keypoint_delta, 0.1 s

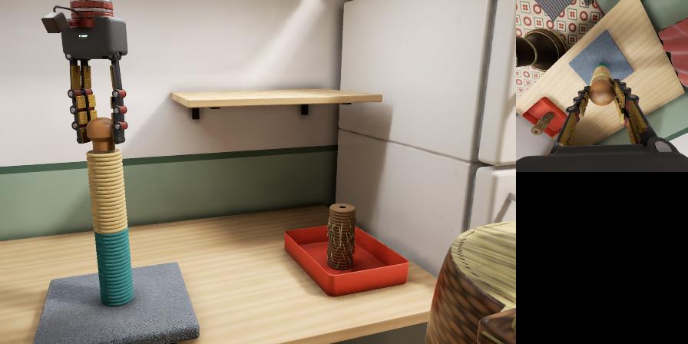R -261 102 714, 0 100 0, -96 0 30, 47. Camera 445, 0 24 97, 100 0 0

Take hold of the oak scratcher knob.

R498500500480499478526500521
